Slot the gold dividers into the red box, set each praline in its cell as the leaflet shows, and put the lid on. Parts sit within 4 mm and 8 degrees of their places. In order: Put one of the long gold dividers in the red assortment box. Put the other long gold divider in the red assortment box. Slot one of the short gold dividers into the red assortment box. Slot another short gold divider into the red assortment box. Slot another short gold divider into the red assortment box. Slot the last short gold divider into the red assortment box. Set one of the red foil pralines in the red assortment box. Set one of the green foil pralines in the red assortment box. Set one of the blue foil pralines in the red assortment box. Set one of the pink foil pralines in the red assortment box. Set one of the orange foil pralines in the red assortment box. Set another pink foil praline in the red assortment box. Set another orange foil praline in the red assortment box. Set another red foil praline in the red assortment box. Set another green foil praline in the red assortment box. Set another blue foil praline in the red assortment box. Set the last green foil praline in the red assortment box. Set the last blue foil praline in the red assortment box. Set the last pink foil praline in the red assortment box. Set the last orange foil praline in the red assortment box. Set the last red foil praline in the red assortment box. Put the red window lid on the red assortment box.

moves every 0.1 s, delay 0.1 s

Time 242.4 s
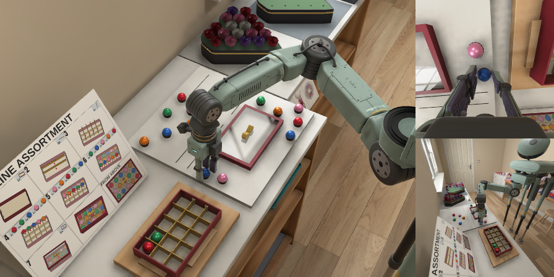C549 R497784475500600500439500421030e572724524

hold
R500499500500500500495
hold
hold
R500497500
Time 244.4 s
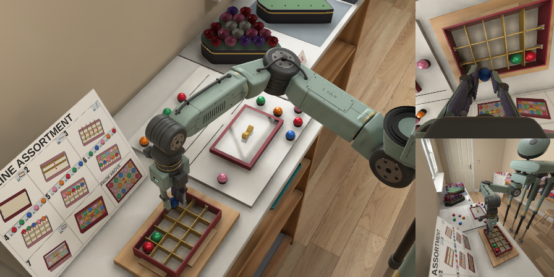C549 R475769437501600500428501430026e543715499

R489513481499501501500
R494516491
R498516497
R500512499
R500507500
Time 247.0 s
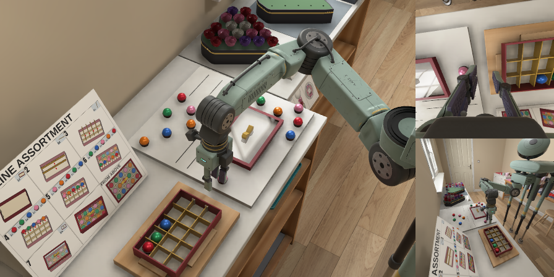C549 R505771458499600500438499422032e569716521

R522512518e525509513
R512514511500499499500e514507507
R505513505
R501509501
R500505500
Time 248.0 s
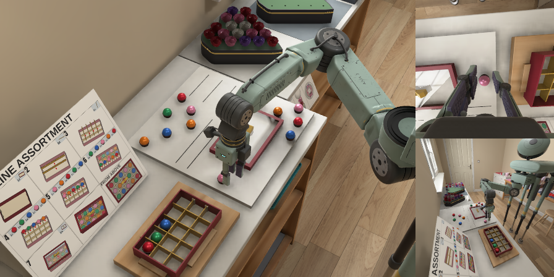C549 R514778466500600500441500420032e581721527

R487507511500503500500
R488512509500503500500
R492512505
R497509502
hold
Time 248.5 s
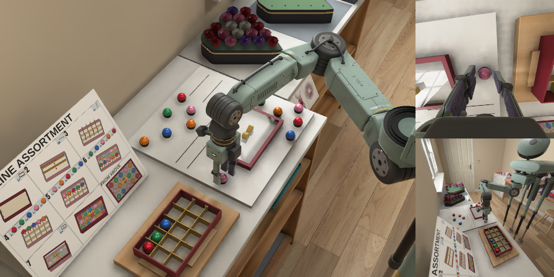C549 R509783470500600500438500422038e579724527

hold
R500500500
hold
R500500500500500500486
hold
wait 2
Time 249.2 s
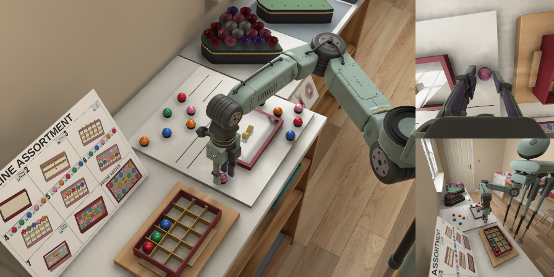C549 R509783470500600500438500422033e579724527

hold
R500500500500500500495
hold
hold
R500499500
R500494500
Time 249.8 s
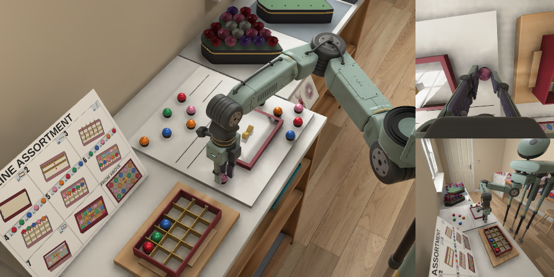C549 R509783470500600500438500422026e579724527

R500488500e499491498
R499481498e499487498
R497477497e496486496
R493478493500501500500
R488481489500502500500
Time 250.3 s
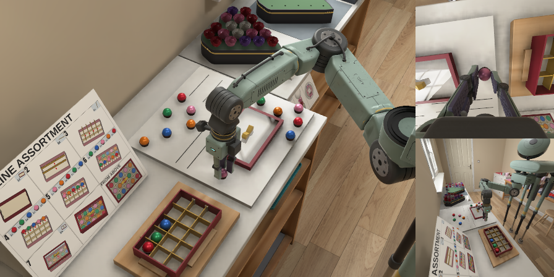C549 R508776470500600500437500422026e579720526

R483485484500503500500
R481489481500503500500
R476493476500503500500e471492482
R472496472500504500500e467493478
R467499468500505500500e463495473
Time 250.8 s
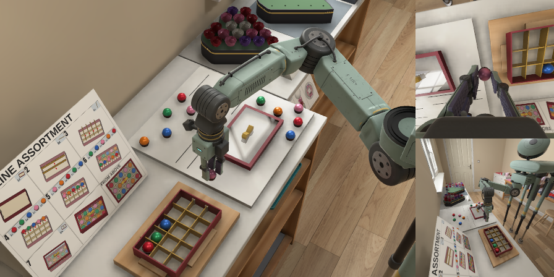C549 R499768461500600500434500425026e567715520

R465501466500505501500
R467503467500504501500
R470505471500504501500
R477508478e479501478
R483512483
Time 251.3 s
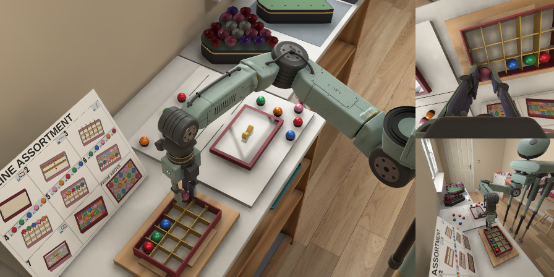C549 R482769444501600500428501431026e548715504

R491515491
R496516497
R499513500
R500509500
hold
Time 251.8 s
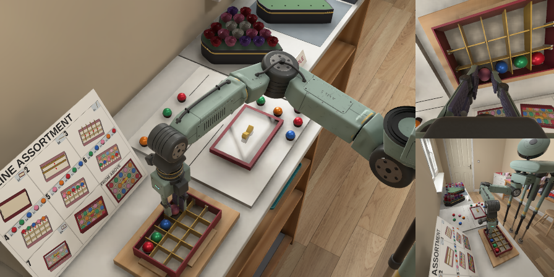C549 R477776439500600500427500431026e543719500

R500502500
hold
hold
R501500500500500500510
R501500500500500500506
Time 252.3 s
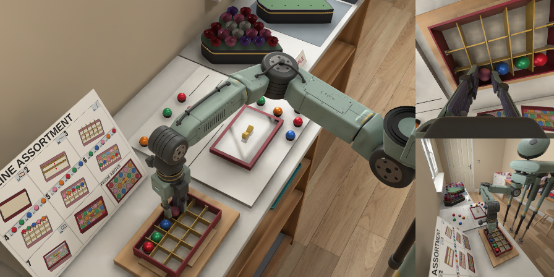C549 R477778439500600500427500431026e543719500

hold
hold
R499499501
R500494501
R500489501
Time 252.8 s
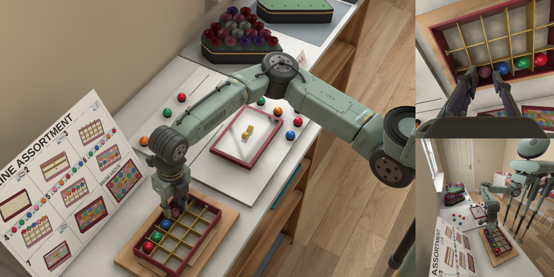C549 R477777439500600500427500431032e543719500

R498487506
R495487513
R492490526500498500500e507495507
R488493539500496500500e510495510
R486497546500494500500
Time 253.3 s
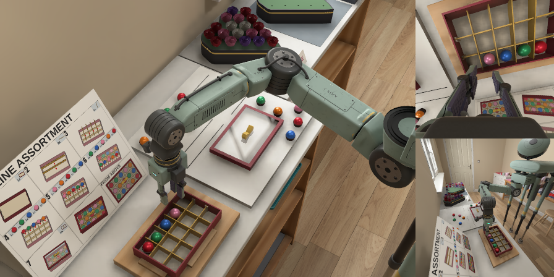C549 R474771447500600500429500430032e545717502

R485499548500493500500
R485500548500493500500
R484500550501493501500e506502507
R484500549501492501500e504500504
R485500549500492500500e502501502
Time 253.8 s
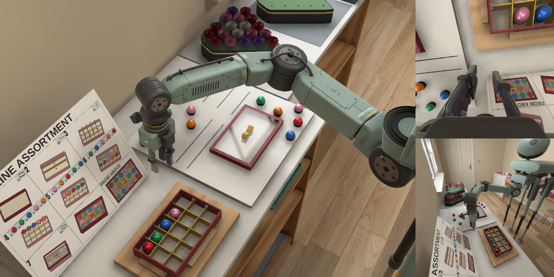C549 R466770474500600500438500421032e549718507

R485502549500493500500e500503500
R486504545501494501500
R488507538501496501500
R490509530501498501500
R493512518
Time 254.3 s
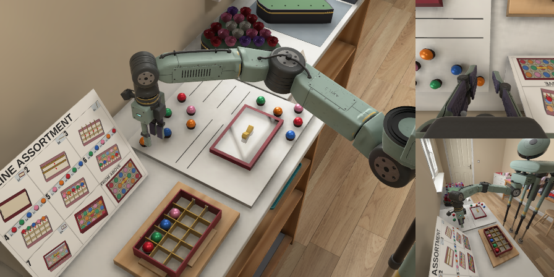C549 R459773497500600499447500415032e549721506

R496513508
R499511502
R500508500
hold
hold
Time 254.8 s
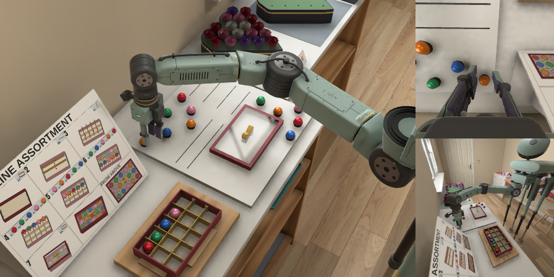C549 R458778501500600500447500415032e548724506

hold
R494500504500500500506
R488502508
R486508509
R487512508
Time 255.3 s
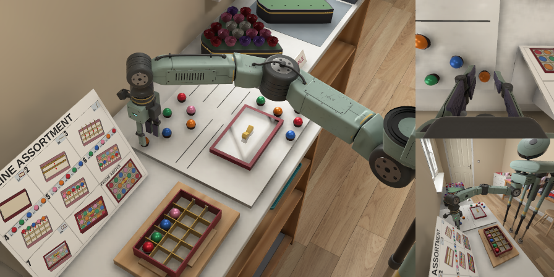C549 R454779503500600500447500415038e545725504

R492512505
R496509502
R499505501
hold
hold
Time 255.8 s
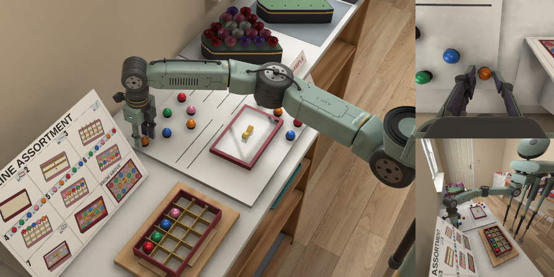C549 R451784505500600500447500415038e541727499

hold
R500499500500500500486
hold
R500500499
hold
R500500500500500500495
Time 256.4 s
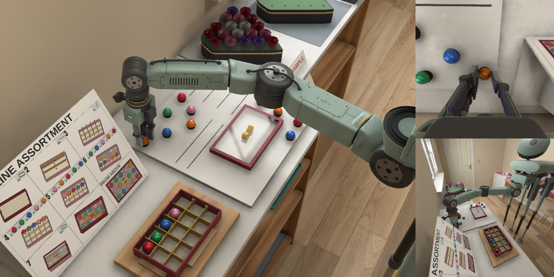C549 R451783505500600500447500415027e542727500

hold
R500497500
R500491500e500492499
R501483499e500488499
R502478496500499500500e500487499
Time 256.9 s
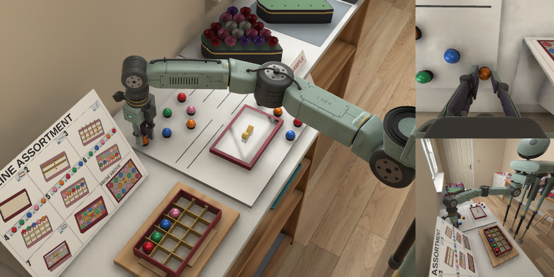C549 R451782505500600500447500415026e542726500

R504478492
R507480487500499500500
R511484481500497500500
R513487476500496499500
R516491470499496499500
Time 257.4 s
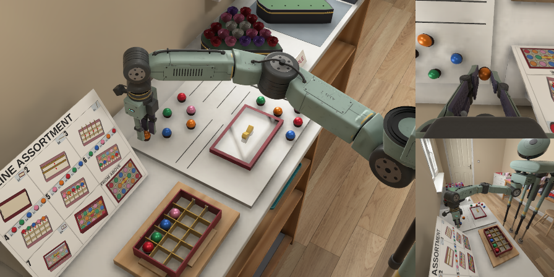C549 R454771499499600501450500413026e545720502

R519495465499495499500e512494511
R522497461499494500500e511495511
R524499456499494499500e509497508
R525500453499493499500e506497505
R524500453500493499500
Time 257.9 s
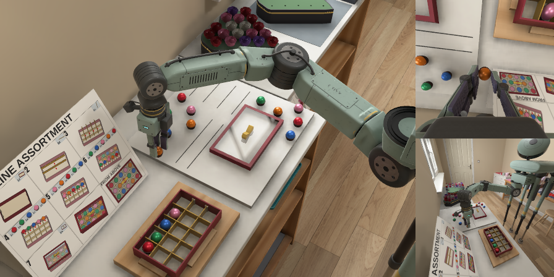C549 R465768480499600500459500409026e551717508

R525501453500493499500
R524502455499494499500e499500499
R522504458499495499500e498500498
R519506464499497500500e497499497
R514509474499498500500e496503497
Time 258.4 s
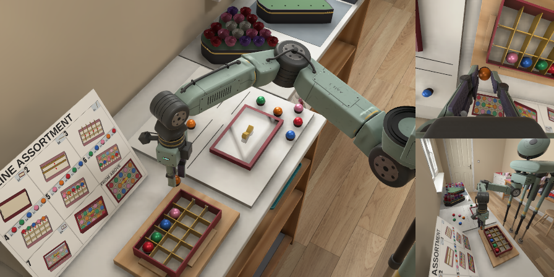C549 R478769455500600501469501405026e551716508

R507512486
R503513493
R501510498
R501506499
R500503500
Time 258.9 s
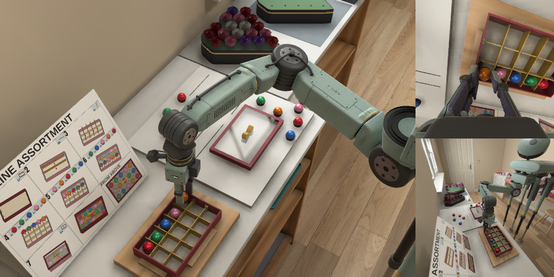C549 R482774448500600500471500404026e550719507

hold
hold
hold
R500500500500500500510
R500500500500500500506
hold
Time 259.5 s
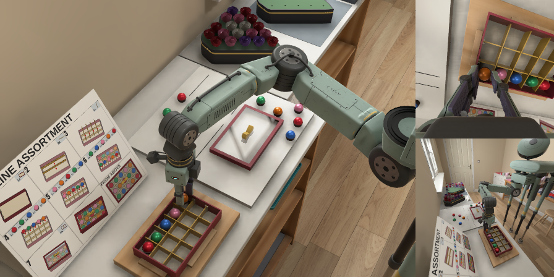C549 R482775448500600500471500404027e550720508

hold
R500497500
R500491500
R501489504
R501491513500501500500
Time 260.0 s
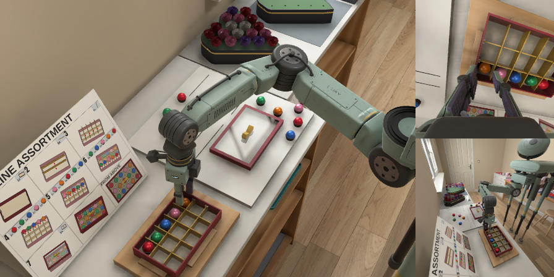C549 R482773448500600500471500404032e550719507

R502495527500504500500e513495511
R503497541500508500500e520497517
R504499550500512500500e526499521
R504500553500515500500e526501520
R504500556500518499500e526500518
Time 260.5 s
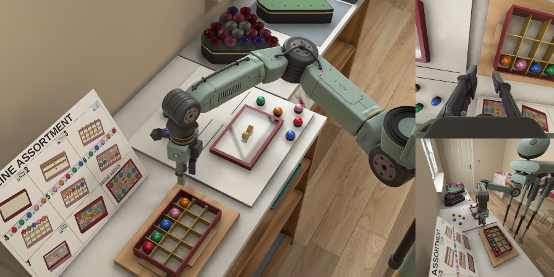C549 R483771464500600500461500408032e558718514

R505500555500518499500e523500515
R505500555501518500500e524499514
R505500555501518500500e521500512
R504500555500518500500e519500510
R504500555500517500500e516500508
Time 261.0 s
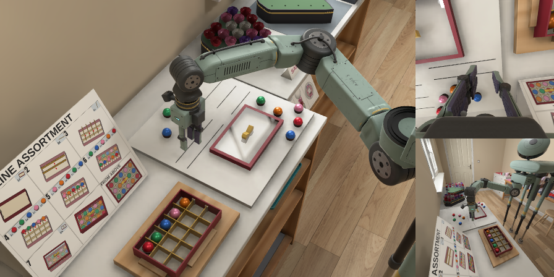C549 R486771494500600500433500426032e571718523

R504500554501517500500e515502507
R505501554501517500500e513502506
R504504549501513500500e509502504
R503508540501508500500e507505503
R502511529e503506502
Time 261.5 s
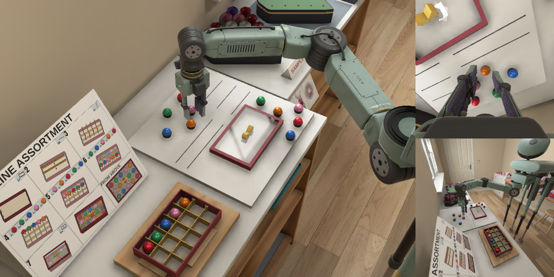C549 R488771522500600500414500449032e578719526

R502514518500501500500e502506502
R501513508
R500510503
R500506500
R500502499
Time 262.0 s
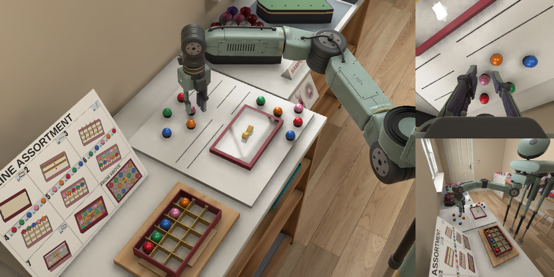C549 R489777531500600499412500452032e579722527

hold
hold
R497501506500503500506
R493503512500505500500
R492508514500506500500
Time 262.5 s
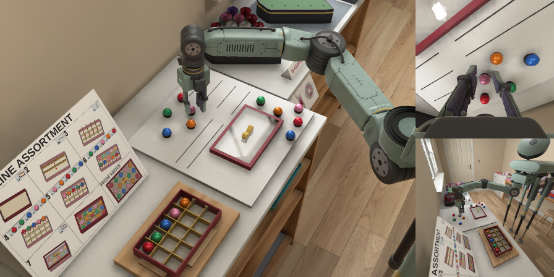C549 R488778533500600500411500455035e579722527

R493512513501506500500
R496511508501504500500
R498508503
R499505500
R500502500
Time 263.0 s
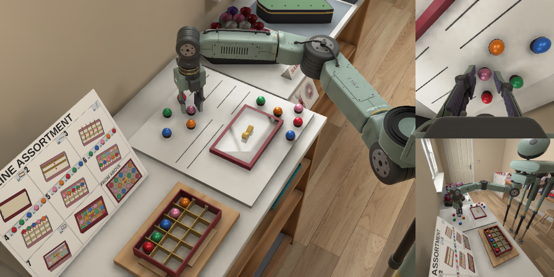C549 R486783537500600500408500461038e575725526

hold
hold
R500500500500501500486
hold
hold
hold
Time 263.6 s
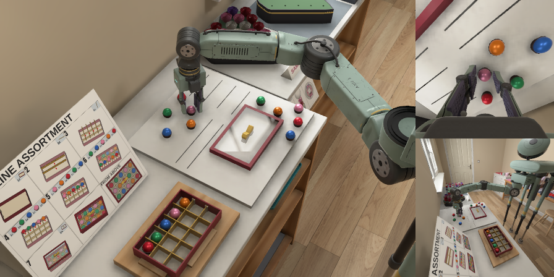C549 R486783537500600500408500462032e576726526

R500499500
R500493500
R500487500500500500496
R499481497e500488498
R499477494e499484497
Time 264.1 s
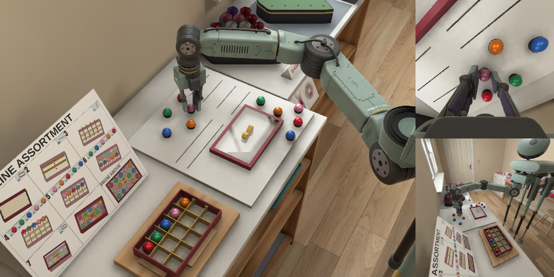C549 R486781537500600500408500462026e575725526

R499477488
R498481482500501500500
R496486475500503500500
R496490469499504500500
R495493462499505500500
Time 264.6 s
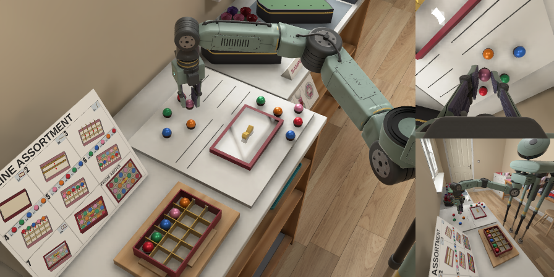C549 R485770530500600500407500464026e575718524

R495495457500507500500e492492495
R494498451500508500500e491492494
R494499448500509500500e486494492
R493500448499509500500e484498491
R493500446499509500500e482497489
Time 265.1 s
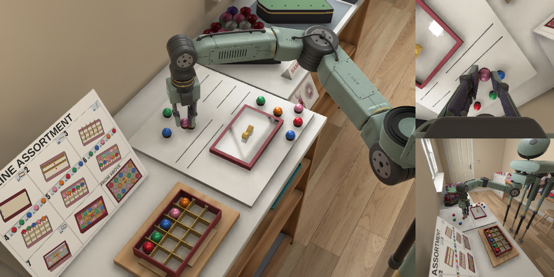C549 R482768506500600501403500476026e571715522

R493500446499509500500e480496487
R494500447500510500500e480496486
R494500448499510500500e478497484
R493500447499509500500e477497482
R493500446499509500500e476498480
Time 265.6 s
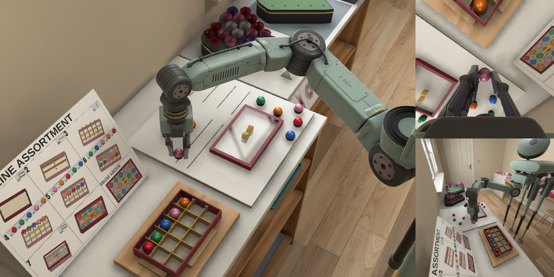C549 R478768477500600500400500494026e560713515

R493500447500509500500e477495478
R493500447500509500500
R493500447500509500500
R494500447500509500500e476497471
R494500448500509500500e478496470
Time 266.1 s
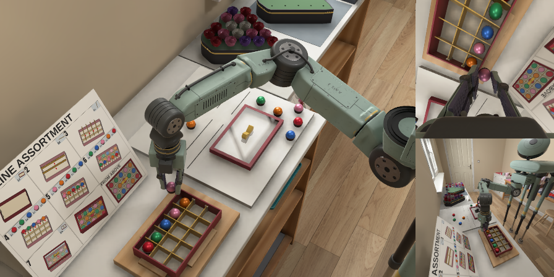C549 R474768448500600500401500511026e547712502

R494500447499509501500e478497468
R493501448499509501500
R494503450500507500500
R494505454500505500500
R495508463e487503473
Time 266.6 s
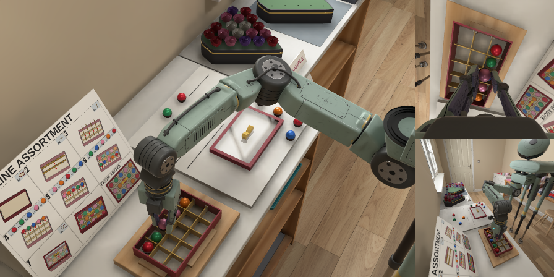C549 R471769420501600500404500527026e535711484

R497511473e491503481
R498514485
R499516494
R500513498
R500509499
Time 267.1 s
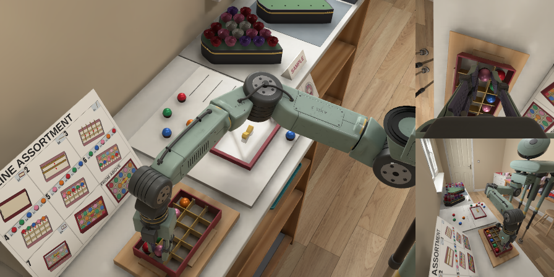C549 R469775408500600500404500529026e530714475

R500505500
hold
hold
hold
R500500500500501500510
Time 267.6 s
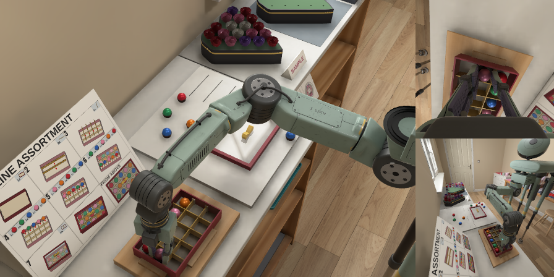C549 R469778407500600500404500529026e529716475

R500500500500501500506
R500500500500500500500
hold
R500496500
R500490500
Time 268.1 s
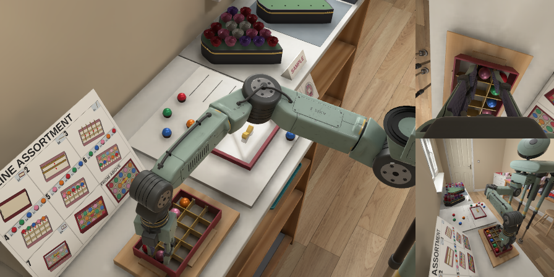C549 R469778407500600500404500529032e529716475

R501486505
R502487512e506491509
R503490525e510491518
R505493540500499500500e515495530
R507496550e520496537
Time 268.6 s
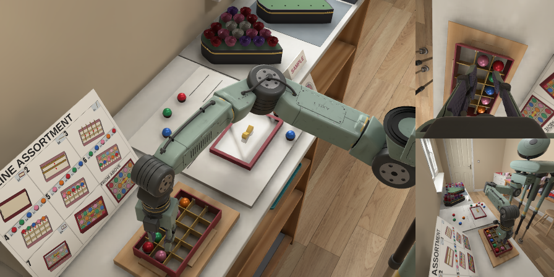C549 R470771415500600500404500529032e532712479

R508498555500499500500e523498539
R508499554500498499500e523499535
R508500555500498499500
R508501556
R508501556500498500500e526503530
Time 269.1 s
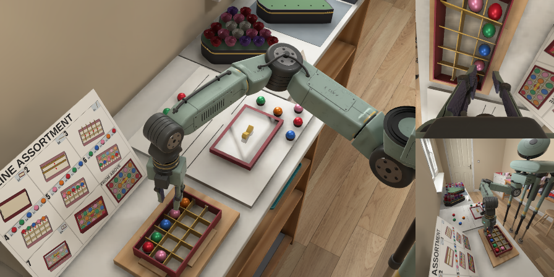C549 R475770445500600500404500526032e544711499

R507500554e526500526
R507499555501498500500e526501524
R508500555e525501521
R508500555500499499500e525501519
R508500556500498500500e524502518
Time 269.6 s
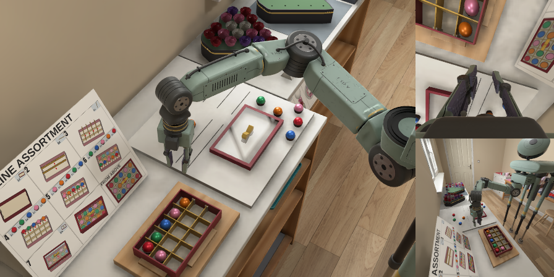C549 R479771474500600500403500523032e559713513

R508500556e522503516
R507501554501499500500e520503513
R507502554501499499500e518504511
R507504549e515505509
R506507542500499500500e514506508
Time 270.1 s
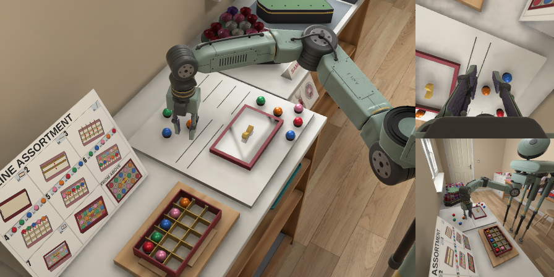C549 R483771504500600500402500521032e571715522

R504511531
R502514517
R501514508
R501509503
R500505500
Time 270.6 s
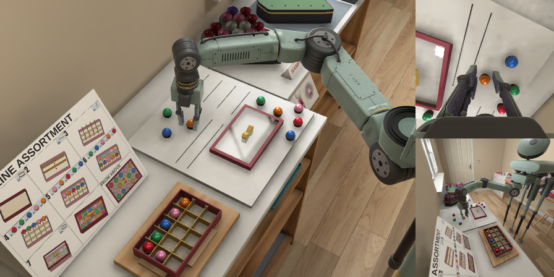C549 R485777516500600499402500520032e575719525

R500502499
hold
hold
R501501507500502500506
R502503513500505500500
